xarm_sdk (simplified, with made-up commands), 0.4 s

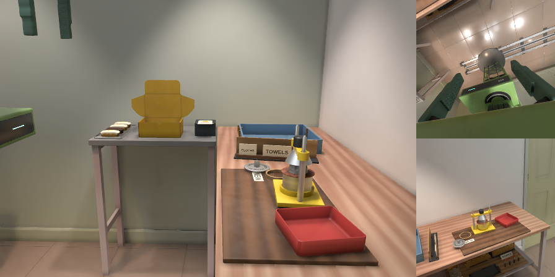R 391 -46 1288, 0 0 -100, -12 -99 0, 104. Base. Camera 733 -725 1237, -4 97 -24, 100 4 0
arm.set_servo_cartesian([391.4, -46.5, 1287.5, -179.9, 0.3, -7.0])
arm.set_gripper_position(850)
base.move(0.0, 0.0, 0.0)

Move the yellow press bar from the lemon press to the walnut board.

arm.set_servo_cartesian([391.4, -44.4, 1287.6, -180.1, 0.3, -7.0])
base.move(-1.1, 78.6, 0.0)
